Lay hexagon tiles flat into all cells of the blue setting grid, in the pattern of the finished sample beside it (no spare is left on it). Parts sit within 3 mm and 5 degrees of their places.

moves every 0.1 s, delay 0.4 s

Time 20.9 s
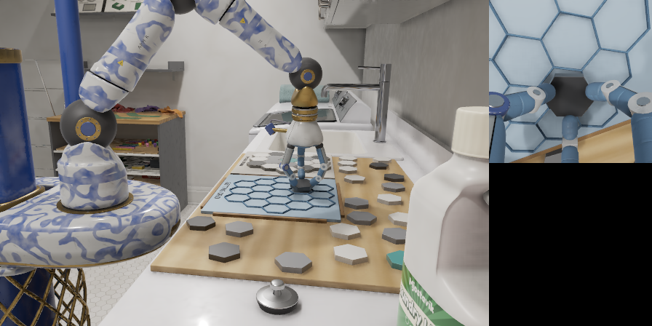C515 R536566491502600507589495545037t500474646i524513646m477512646e465463480

R500499500t500517492i477487487m523487487
hold
Rt500519492i475487486m525487486
R501500499
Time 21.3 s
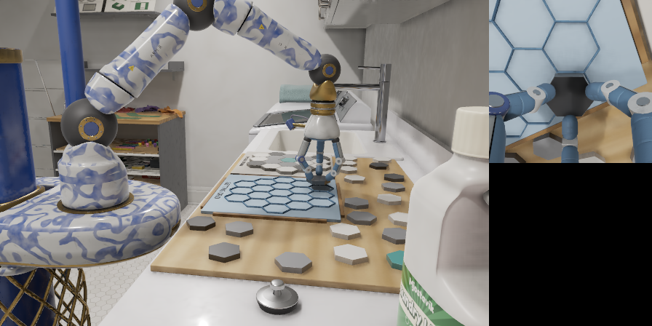C515 R545566494500600500594500534037t500474646i524513646m477512646e471469485

R502501498
R502501498
R502502499
R501505499e502504504
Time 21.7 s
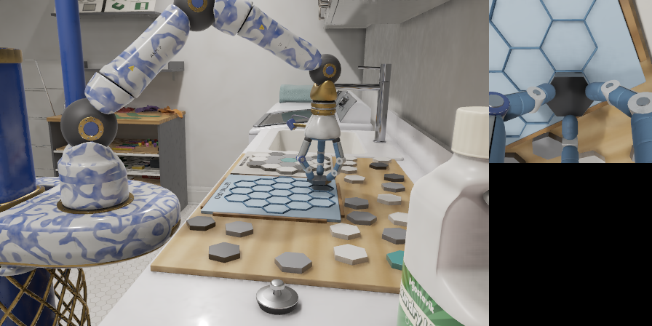C515 R545566494500600500594500534037t500474646i524513646m478512646e471469484

R501508499
R500508500
R500505500t500518492m524487486
R500502500t500513495i482490491m518490491
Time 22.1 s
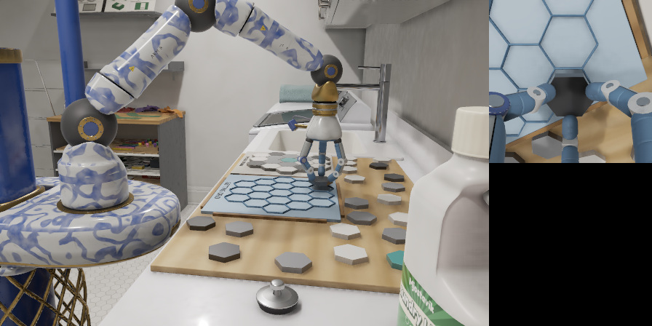C515 R546567494500600500594500534037t500474646i524513646m478512646e472470485

Rt500502499i495498498m505498498
Rt500494501i504503501m495503501
Rt500493501i505504501m493505501
Rt500493501i506505501
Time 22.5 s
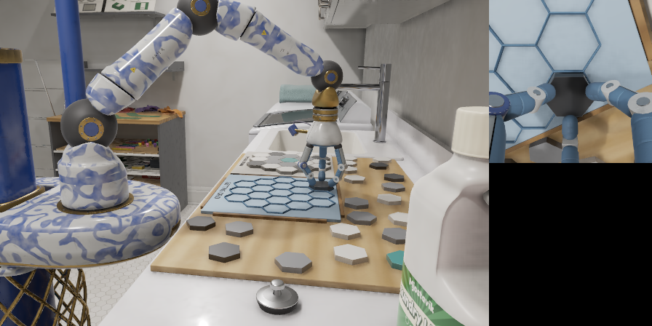C515 R546569493500600500594500534037t500474646i524513646m478512646e473471485

Rt500497500i503502500m496503500
Rm499501500
hold
hold
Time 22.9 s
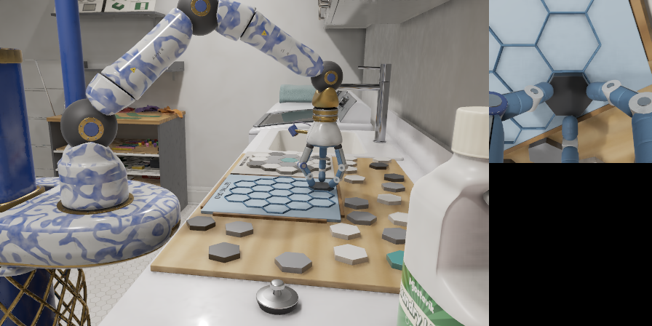C515 R546569493500600500594500534046t500468646i527515647m473515647e473471485

R499496500
R499491499
R500486495500502500500
R500484488500504500500
R500487476500506500500
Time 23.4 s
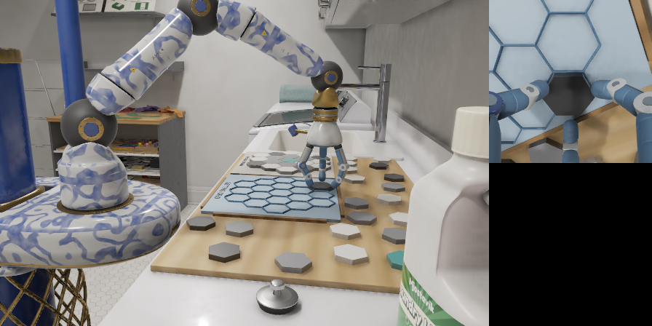C515 R546569493500600500594500534051t500467646i528517646m471517647e473471485

R499491465500507500500
R499496458500507500500
R500499453500507500500
R500500451499507500500
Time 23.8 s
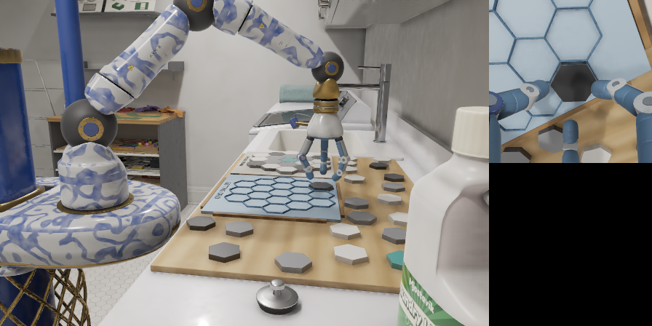C515 R546563488500600500596500529051t500467646i528517646m471517647e471468483

R500499451499507500500
R499500452500507500500
R499501452500507500500
R500503451500507500500
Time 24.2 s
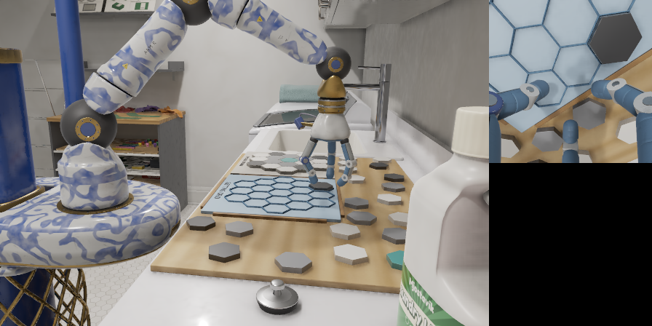C515 R545562469500600500598499518051t500467646i528517646m471517647e471466475

R500506452499507500500
R500508456499507500500
R499509461500507500500e509508488
R499510473500505500500
